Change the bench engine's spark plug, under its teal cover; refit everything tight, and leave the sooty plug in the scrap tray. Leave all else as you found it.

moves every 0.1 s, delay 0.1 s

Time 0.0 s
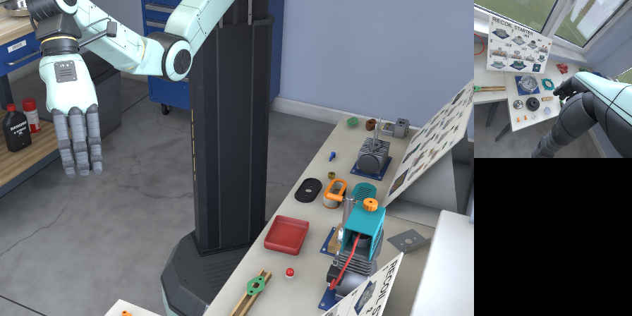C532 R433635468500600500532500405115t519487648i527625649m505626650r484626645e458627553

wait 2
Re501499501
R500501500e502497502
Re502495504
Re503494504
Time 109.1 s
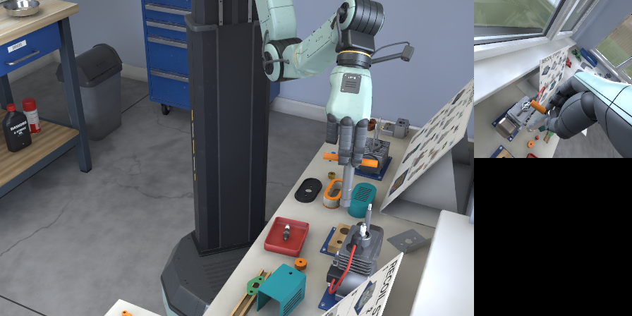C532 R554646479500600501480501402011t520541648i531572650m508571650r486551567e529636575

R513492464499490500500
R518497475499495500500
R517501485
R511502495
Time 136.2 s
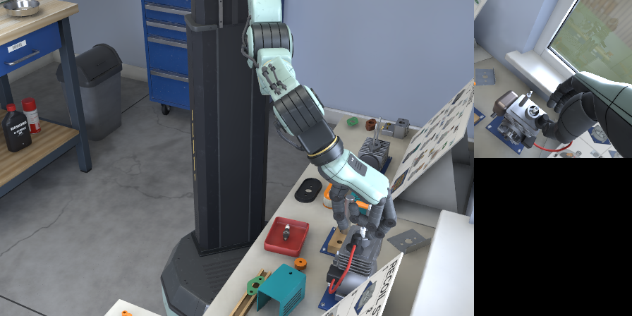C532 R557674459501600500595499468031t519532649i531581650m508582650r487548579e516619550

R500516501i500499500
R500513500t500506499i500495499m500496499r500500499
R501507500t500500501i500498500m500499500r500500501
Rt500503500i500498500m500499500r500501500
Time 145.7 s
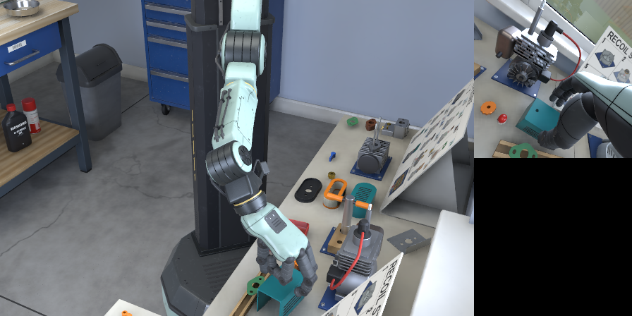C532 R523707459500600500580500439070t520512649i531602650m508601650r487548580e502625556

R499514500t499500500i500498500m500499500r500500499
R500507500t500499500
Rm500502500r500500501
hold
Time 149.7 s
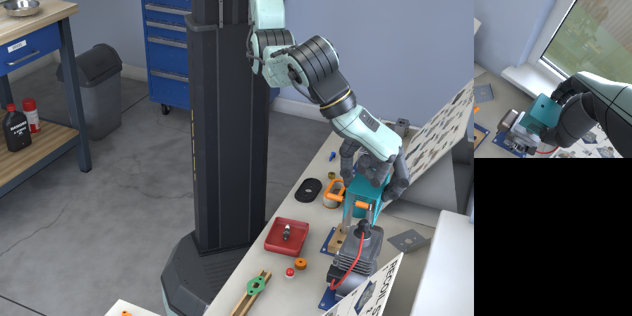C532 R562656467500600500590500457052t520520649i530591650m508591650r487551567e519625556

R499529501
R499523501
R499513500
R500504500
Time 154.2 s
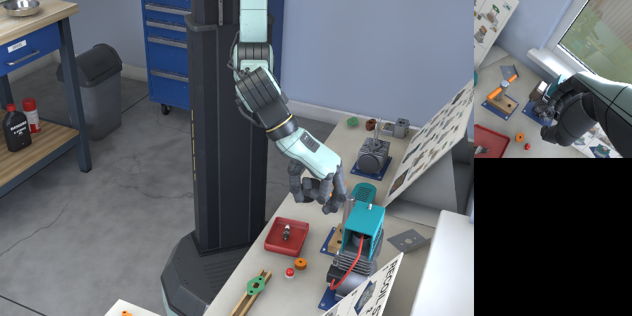C532 R538682486500600500590500457043t520525648i531586650m508586650r487549579e508641579

R493546504i500501500m500501500
R496545502
R498543501
R500534501
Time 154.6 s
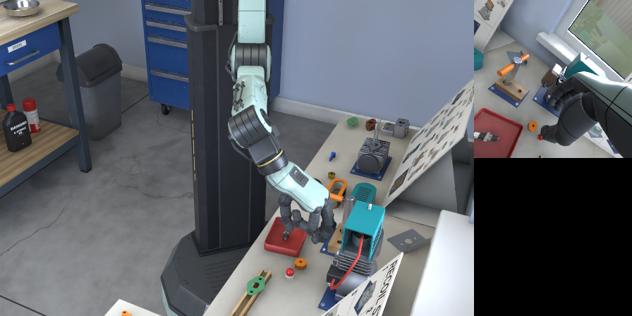C532 R535702487500600500590500457044t519525649i531588650m508588650r487548580e507642581

R500522500
R500511500
hold
hold
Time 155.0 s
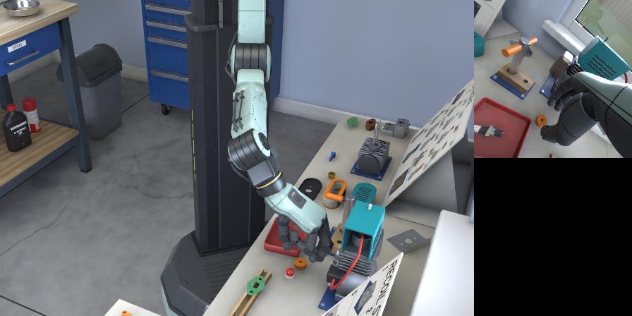C532 R535711487500600500590500457044t519525649i531588650m508588650r487548580e507642581

hold
R500510501t500502500i500498500m500498500
R500520501t500505500i500495500m500495500
R500522501i500495500
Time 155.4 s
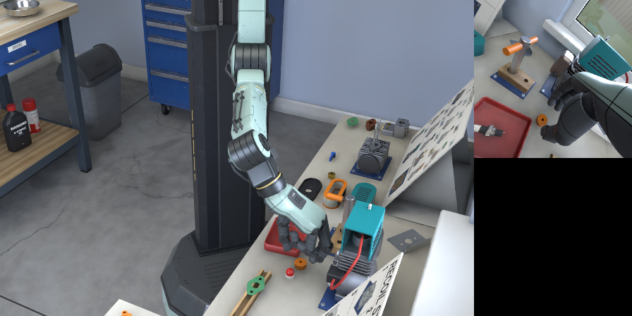C532 R535714487500600500590500457042t520526649i531587650m508587650r487548580e507642580

R500519501t500502500i500499500m500498500r500500499
R500512501t500507499i500496499m500496499r500500497
Rt500499500i500499500m500499500r500500499
Rt500505499i500497499m500497499
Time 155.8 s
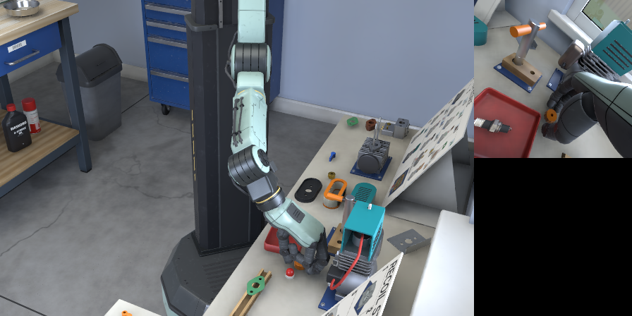C532 R535721488500600500590500457031t520531648i531582650m508582650r487548578e507641579

Rt500507499i499496500m500496499r500500497
Rt501512498i499493499m500493498
Rt501511497i499494499m500494498r500500496
Rt501510498i500494499m500494499r500500497
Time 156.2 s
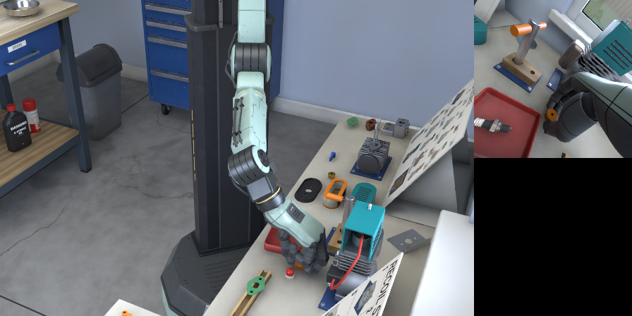C532 R535721488500600500590500457021t520538647i530578649m508577649r487549576e507641579

Ri500494499r500500497
Rm499494499r500501497
Rt500511497i499493498m499493498r500501497
Ri499493498r500501497
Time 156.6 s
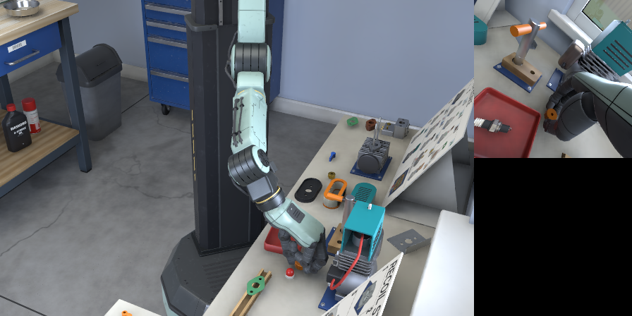C532 R535721488500600500590500457019t520538648i531577650m508576649r487549572e507641579

Rt501512497r500501497
R500498500
R500488500
R500477500r499502499
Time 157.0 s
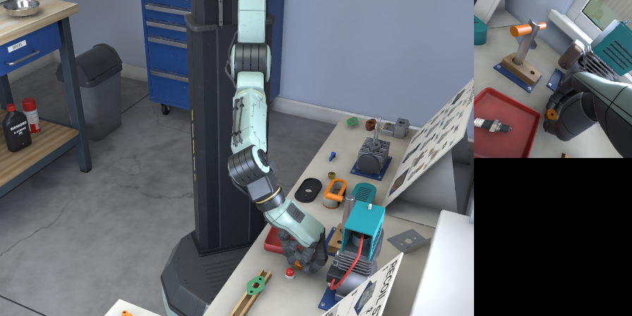C532 R535720488500600500590500457019t520538648i531576649m508576649r487550568e507642580

R500465500
R500456501
R501452500501498500500
R502451500501495500500
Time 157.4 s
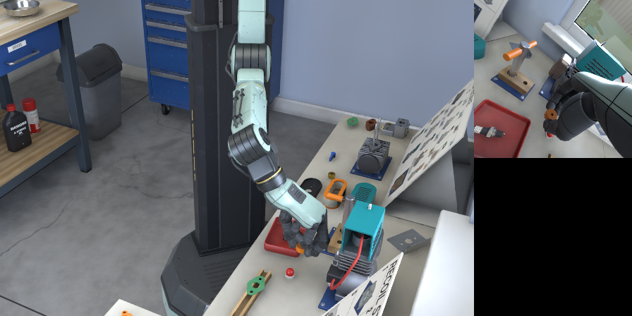C532 R535706488500600499590500457019t520538648i531576649m508576649r486552568e507643582

R505452499501489500500
R509453498501482500500
R513453498501476500500
R515455498501472500500
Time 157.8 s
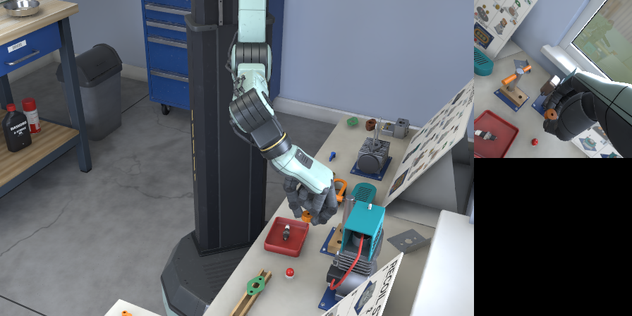C532 R538682487500600499597500477019t520538648i531576649m508576649r486552568e508638573

R519460495501472500500
R524465490501475500500
R530474484501481500500
R536482479501486500500
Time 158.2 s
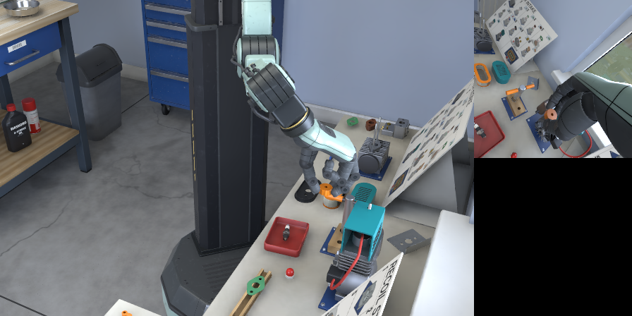C532 R548665484500600499599501516019t520538648i531576649m508576649r486552568e514625556

R538487478501489500500
R536491478500491499500
R525499485499494499500
R511507493
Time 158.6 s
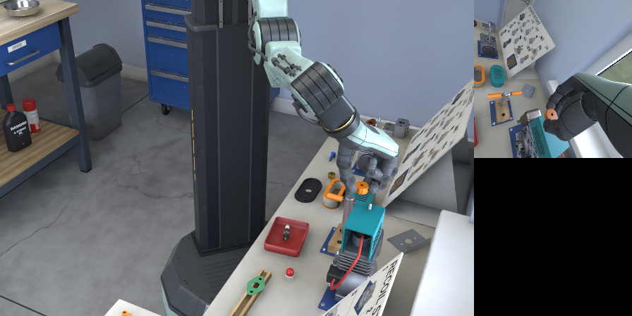C532 R563660475500600501595500532019t520538648i531576649m508576649r486552568e522611544

R503507498
R500502499
R500501500500500500500
R500501500
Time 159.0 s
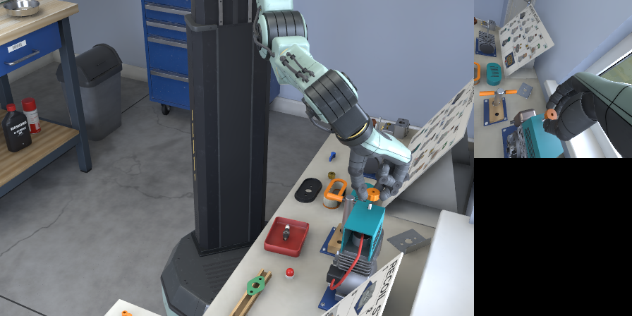C532 R565663474500600500594500533019t520538648i531576649m508576649r486552568e523610543

hold
hold
R499501500t500512497
R499503500
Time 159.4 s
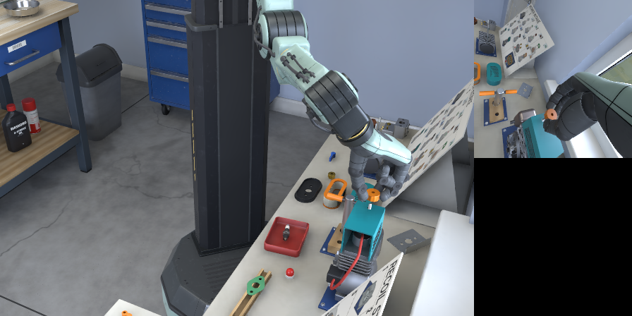C532 R565663474500600500594500533019t520538648i531576649m508576649r486552568e523610543

R499503500
R500503500
R500503500
R500504500
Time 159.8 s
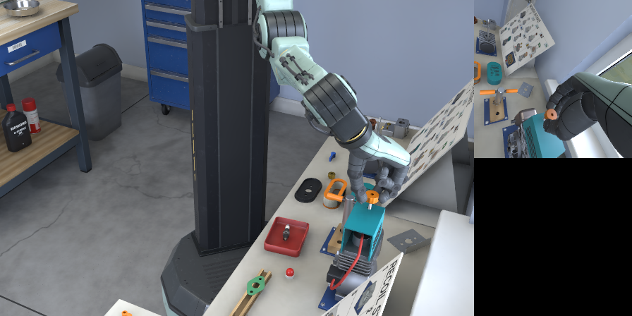C532 R565664474500600500594500533019t520538648i531576649m508576649r486552568e523610543

R500504500
R500503500
R500505500
R500508500
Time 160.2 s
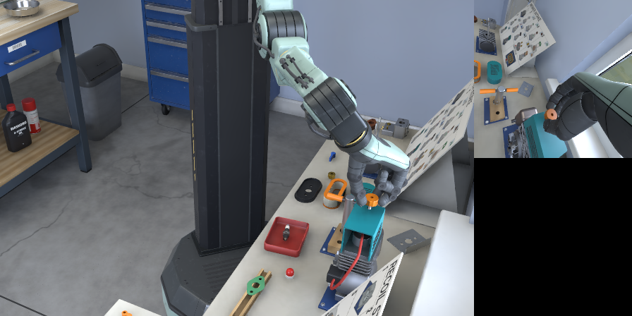C532 R565666474500600500594500533019t520538648i531576649m508576649r486552568e523610543

hold
hold
R500501500500507500500
R500501500500515500500
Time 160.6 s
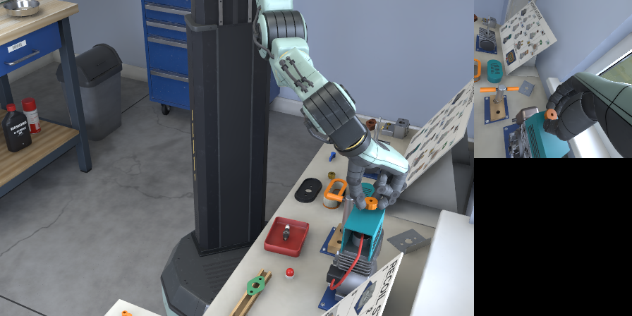C532 R565668474500600500595500532019t520538648i531576649m508576649r486552568e522612544

R500500501500522500500
R500501501500528500500
R500501500499531500500
R500501501499531500500
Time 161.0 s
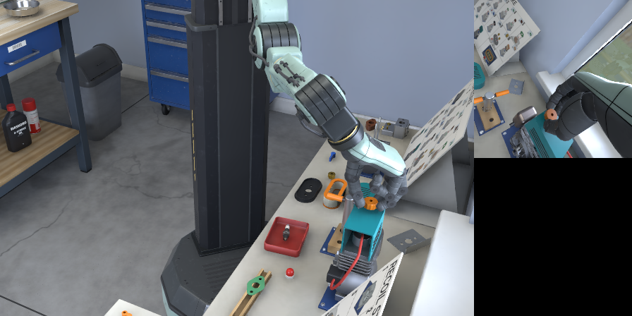C532 R565668474500600500600500495019t519538648i531576649m508576649r486552568e520624555

R500501501500532499500
R500501500500532499500
R500500500500531500500
R501500501500531500500
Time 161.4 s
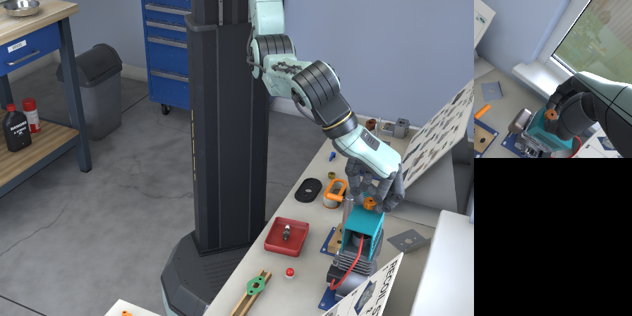C532 R565668474501600500586500449019t519538648i531576649m508576649r486552568e520634568

R501501500500532500500
R500501500500532501500
R500500501499531501500
R501501501499531500500
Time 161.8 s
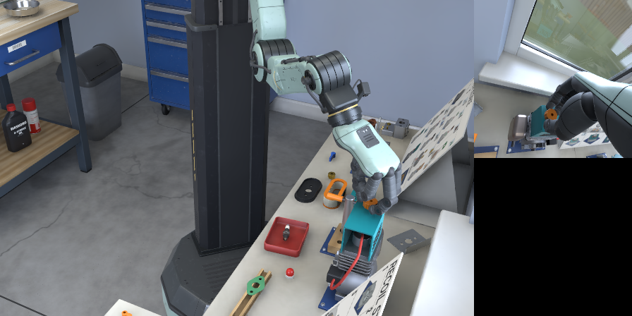C532 R565668474500600500552500415019t519538648i531576649m508576649r486552568e523639576

R501501500500530500500
R500500500500528500500t502513496i499494499
R500500500500523501500
R500500500500517501500t501510497i499495499m500495498
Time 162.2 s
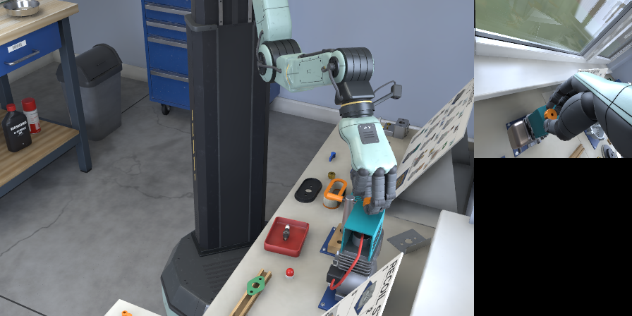C532 R565668474501600500510500400019t519538648i531576650m508576649r486552568e527639579

R500500500500511500500t500503499i500498499m500498499
R500500500500507500500t499500500i500500499m500501500
R500500500500506500500t500499500i500501500
R500500500500507500500i500501500m500501500
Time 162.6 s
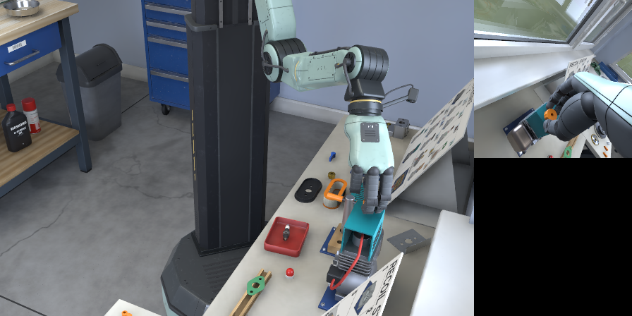C532 R565668474501600500495500400021t519537648i531576649m508577649r486552568e528639579

R500500500500507501500t500499500i500501500m500501500
R500500500500507500500t500497500i500503500m500503500
R500500500500506500500t500492500i500508500m500506500r500498503
R500500499501506500500t501489500i500511500m500509500r501497507
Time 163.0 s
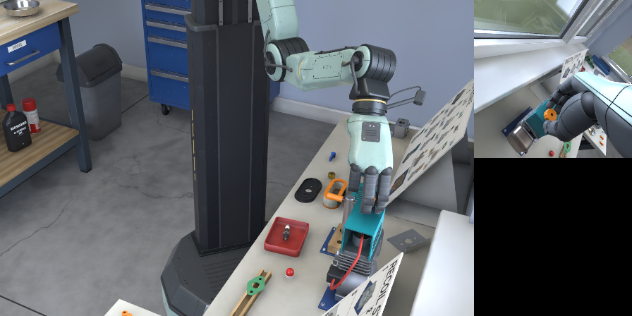C532 R565668474500600499484499401024t519535648i531578650m508579650r486552568e530638579

R499501491t501488500i500512500m500511500r501497508
R499501482t501490500i500509500m500510500r501498507
R506501481500496501500i500504500r500499505
R513500482499492500500
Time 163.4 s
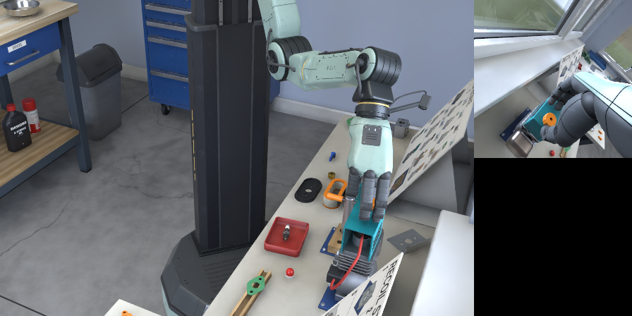C532 R565668469500600501479501402055t519518648i531593650m508592650r487548577e532635574

R510499481499491500500r500500502
R501499480499491500500t501506500
R490499483499490500500t499508500
R482500491500490499500t497508500
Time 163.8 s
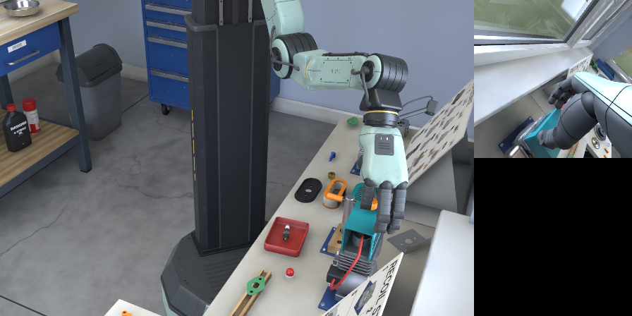C532 R569668462500600500493500400058t523516649i531593650m508594650r487548579e532632568

R480500502500491500500t492506500
R483501513500490500500t490500500
R493502521500490500500t491494500
R504502524500490500500t495490500
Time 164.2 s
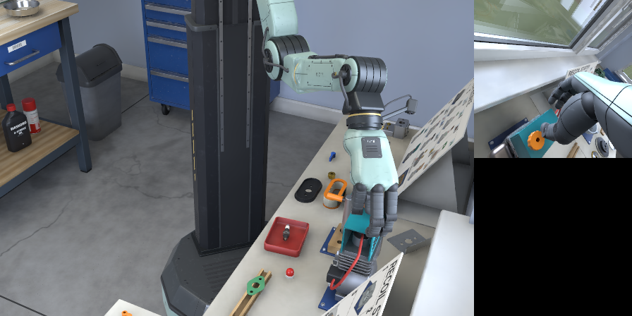C532 R562668463500600500507500400045t518529648i531593650m508594650r487548579e527635572

R516502519500490500500t499489501
R523501510500490500500t503490501
R524500499500490500500t506494501
R521500489500491500500t508500501
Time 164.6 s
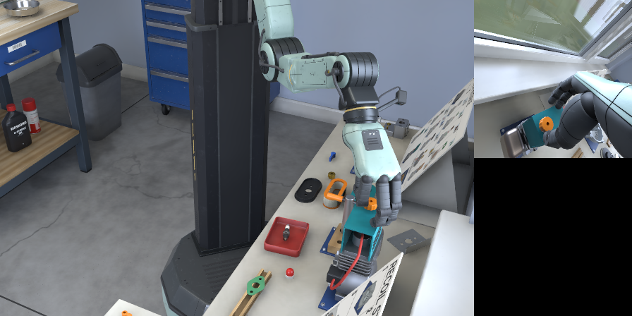C532 R568668469500600499522500403061t512513648i531593650m508594650r487548579e528636573

R512500482500491499500t508506500
R502500480500491499500t505510500
R497500487t501512500
R497500495500498500500t496510500
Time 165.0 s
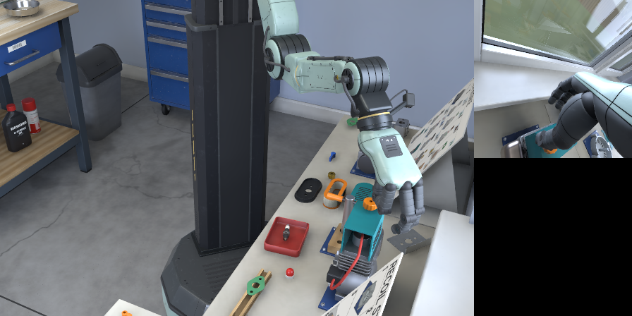C532 R573668462500600500535500406060t526514649i531593650m508594650r487548579e529632567

Rt494507499
R498499500t493505499
R498500500499499500500t494500500
R492500498499496500500t495498500
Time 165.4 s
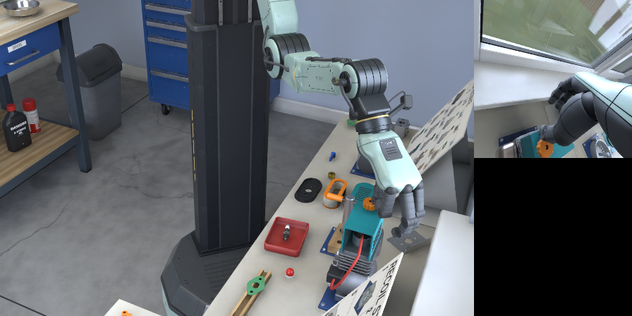C532 R572668462500600500535500406050t522524648i531593650m508594650r487548579e529631567

R484501498500492500500t495496500
R481501504501490500500t495494500
R484501514501490500500t496491501
R494501522500490499500t499490501
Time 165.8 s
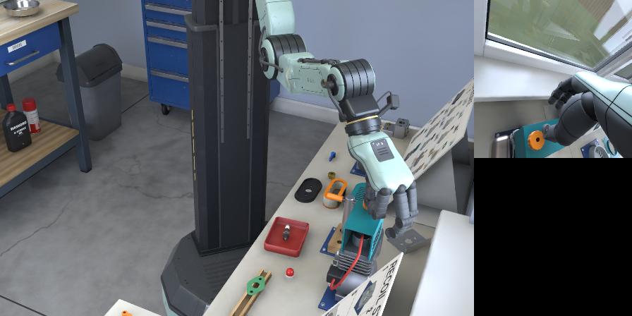C532 R567668462500600500546500411048t516526648i531593650m508594650r487548579e524633568

R506500523500490499500t501492501
R516500517500491500500
R522500509500491501500t504498500
R522501498501491500500
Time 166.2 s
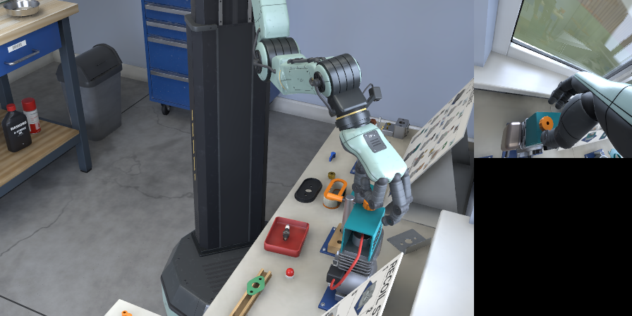C532 R570668471500600499559499419060t516514649i531593650m508594650r487548579e525635571

R518500488501491500500t504503500
R509499483500491500500t502506500
R499499481499491499500t499509500
R488500485499490499500t495508499
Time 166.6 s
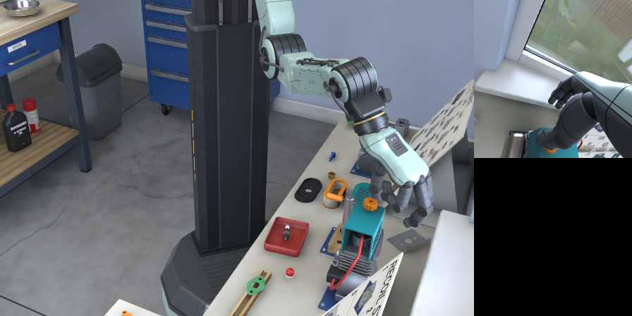C532 R577668467500600500570501428060t527514649i531593650m508594650r487548579e527630564

R480500491499490500500t490507499
R478501502500490500500t488499499
R479502514501490500500t490492501
R490502523501490500500t495488501
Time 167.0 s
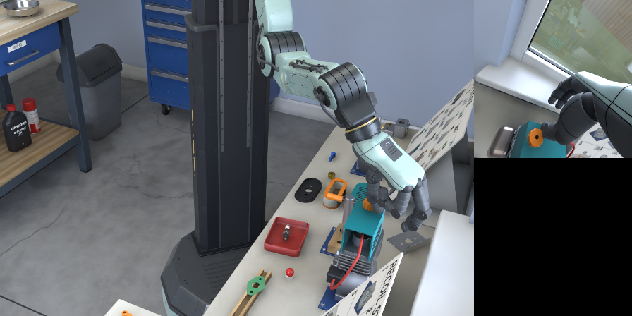C532 R570668465500600500579500439044t517530647i531593650m508594650r487548579e523629562

R504501525500491500500t500487501
R515501520500491500500t504491501
R522501512501490500500t507496501
R522500500501490500500t508501501
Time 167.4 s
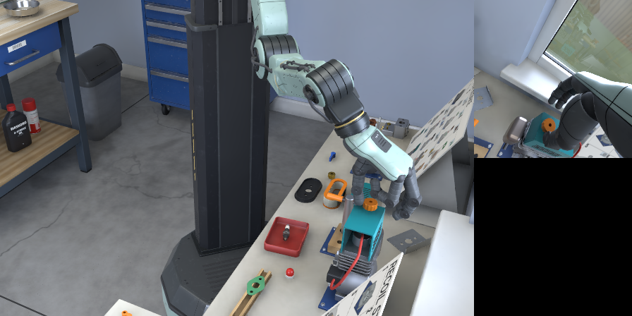C532 R572668474500600499588500452062t513511648i531593650m508594650r487548579e523631565

R518500490500491500500t506507501
R509500483500491500500t502511500
R498499480500491500500t497513500
R487499483499491499500t491509499
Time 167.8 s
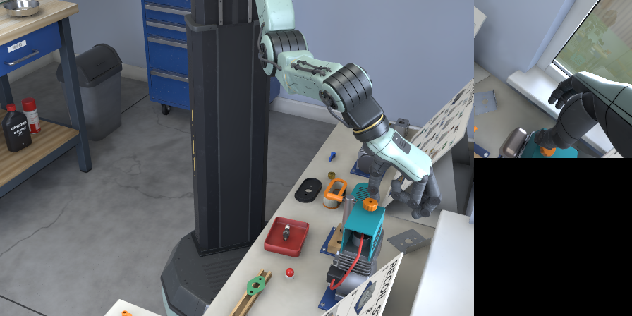C532 R579668471500600501594501465058t531516649i531593650m508594650r487548579e526624557

R479500490499490499500t488503500
R476502503500490500500t487495500
R478502514500490500500t490488501
R487503522500490501500t494481502
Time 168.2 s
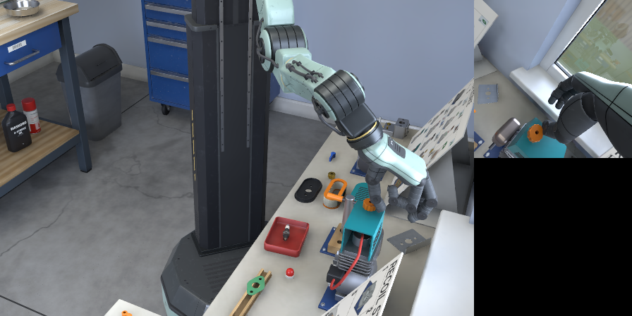C532 R573668469501600499598499478036t516538646i531593650m508594650r487548579e523623554

R497503526501490501500t501474504
R507504524502491501500t505469504
R513506518502491501500t515469505
R515507508503492500500t522473504
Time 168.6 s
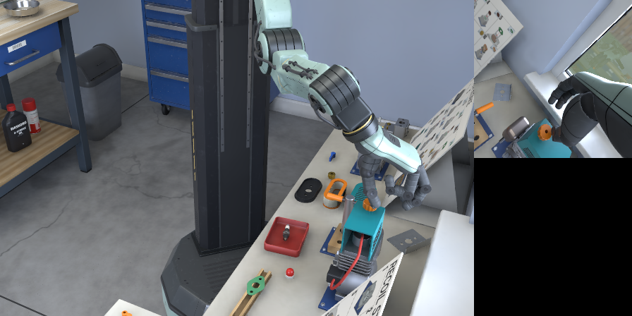C532 R574667475500600498600500492044t498530644i531593650m508594650r487548579e524624556

R512506498503493500500t529479504
R504507491502493500500t532488503
R495507488502493499500t532495502
R484507492502493499500t527500501
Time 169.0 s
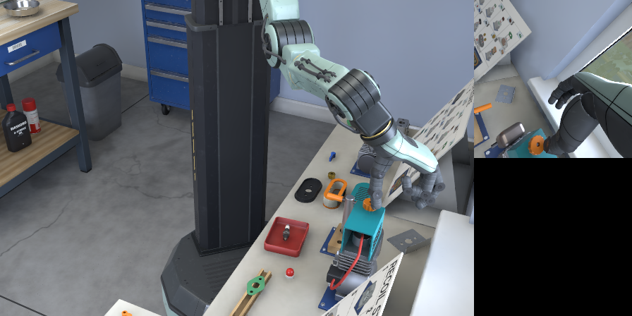C532 R579666472499600498600501509067t513507648i531593650m508594650r487548579e528613547

R477508499502492499500t521501501
R475509510502492499500t516497500
R475509517502493499500t514491501
R476509513
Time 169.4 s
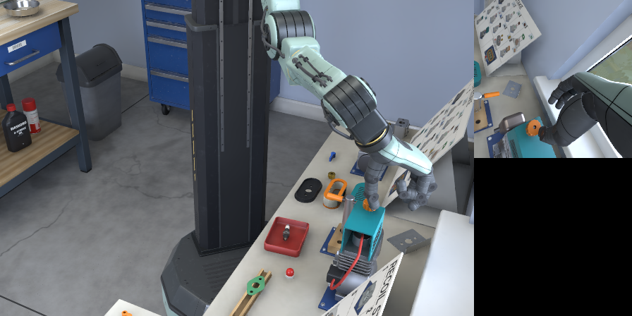C532 R574666471500600498598501522054t523520649i531593650m508594650r487548579e526611544

R479506502501500499500t501500500
R488500496t488506500
Rt485507499
Rt488506499
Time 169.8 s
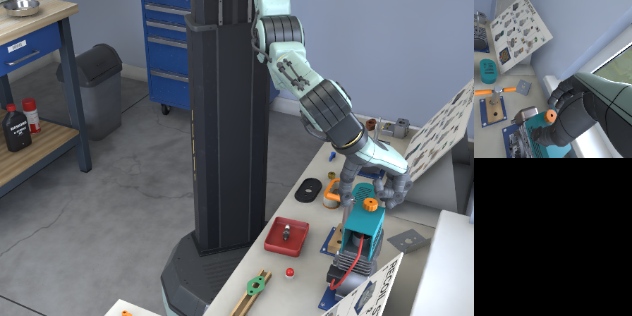C532 R565668474500600499597500525061t531513649i531593650m508594650r487548579e522614546

hold
Rt498501500
hold
Rt500503500i500497500m500497500
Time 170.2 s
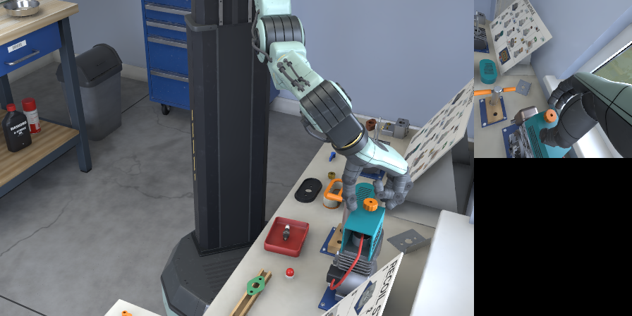C532 R565668474500600500597500525055t520519648i531593650m508594650r487548579e522613546

Rt500506500i500494500m500493500
R500500501t500509500i500491500m500490500
Rt500504500i500496500m500495500
Rt500503500i500496500m500496500
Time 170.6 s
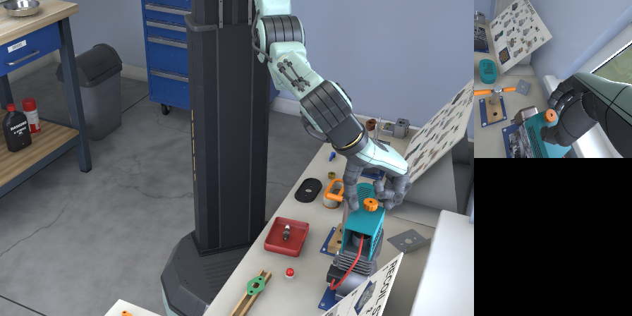C532 R565668474500600500597500525044t520524649i531587650m508587650r487548579e522614546

Rt500503500
Rt500499500i500501500m501500500
Rt500509498i499496499m500495498r500500499
Rt500501500i500499500m500499500r500500501
Rt500504500i500499500m500498500r500501500
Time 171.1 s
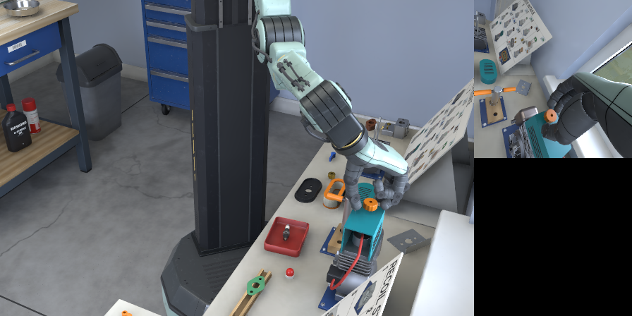C532 R565668474500600500597500525030t520532648i530582649m508581649r487548579e522614546

Rt501513497i499494499m500494499r500501498
Rt500501500i500500501m500499500r499500500
Rt501510498i499494499m500495499r500500499
Rt502524492i499489497m499490496r500500497
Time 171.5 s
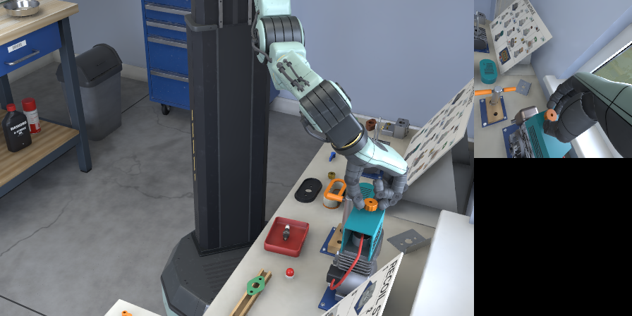C532 R565668474500600500597500525024t520536647i530580650m508578649r486549579e522614546

Rt504539483i498480493m499482492
Rt504538482m499483492r500500497
R501499500500504500500t505539482i498481493m500481492r500500497
R502499501500510500500r500500497
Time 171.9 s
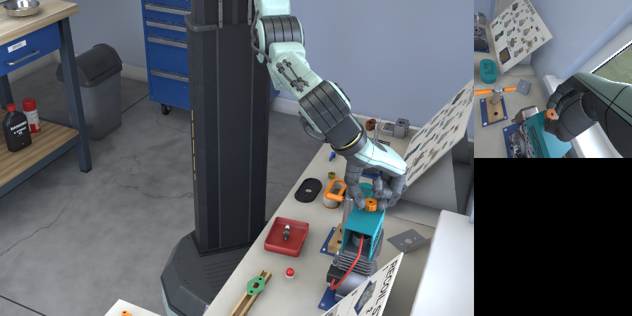C532 R564668474500600500597500523017t521540647i531576648m507576648r487549574e521614546

R502500501500518500500m499480492r500500497
R501500501500525500500i496482494r500501497
R501500500500528500500
R502500499500530500500r500501497
